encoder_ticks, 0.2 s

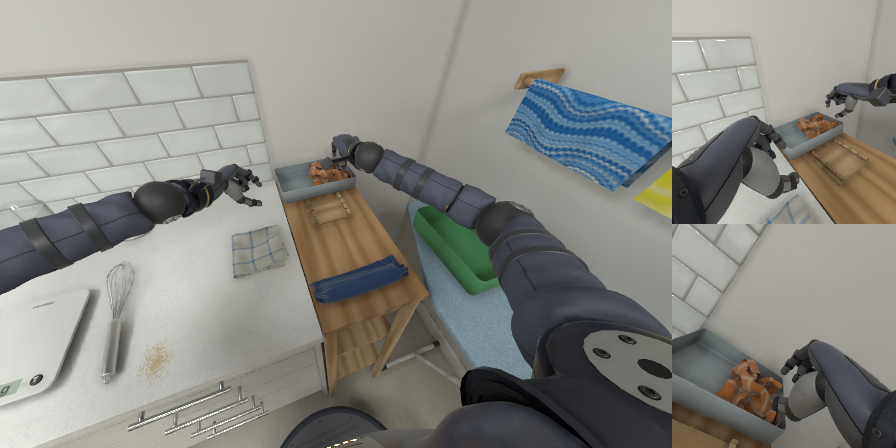R joints 63 42 -61 81 20 -43 54, 766 -265 1041, 53 0 -85, 85 -1 53, 20, tips 15 23 124, 15 71 125, 6 44 74, -10 40 66, -21 39 60. L joints 88 36 -96 96 46 -24 83, 639 -3 1072, 15 -62 -77, -92 20 -34, 25, tips 15 -19 124, 15 -75 125, 6 -43 74, -10 -40 66, -21 -39 60. Torso joints 731. Base. Head -20 46. Camera 126 -28 1444, 66 -24 -72, -34 -94 0
2768,2522,1352,2970,2271,1560,2660,20,15,23,124,15,71,125,6,44,74,-10,40,66,-21,39,60,3049,2463,954,3140,2570,1776,2990,25,15,-19,124,15,-75,125,6,-43,74,-10,-40,66,-21,-39,60,731,0,0,2048,1820,2568

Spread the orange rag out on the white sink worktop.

2769,2517,1352,2963,2272,1562,2658,20,15,22,124,15,71,125,6,44,74,-10,40,66,-21,39,59,3049,2463,953,3139,2570,1776,2989,26,15,-19,124,16,-75,125,6,-43,73,-10,-40,66,-21,-39,59,731,0,0,2048,1820,2568
